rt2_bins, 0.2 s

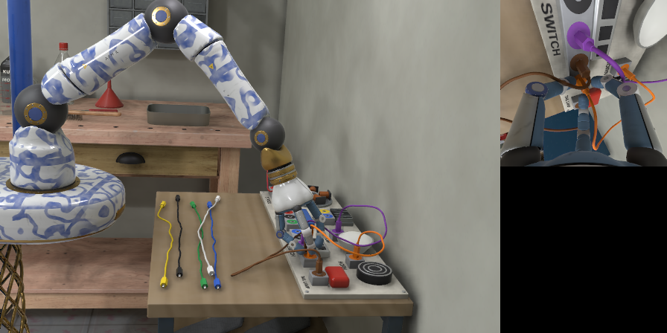R 670 -46 55, 43 -13 -89, 85 -27 45, 28, tips 0 -22 146, 19 11 147, -19 11 147. Base. Camera 665 -1264 562, -10 96 -27, 99 13 6

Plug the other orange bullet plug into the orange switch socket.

0 118 131 144 128 128 128 160 128 123 128 131 129 128 126 129 128 128 128 128
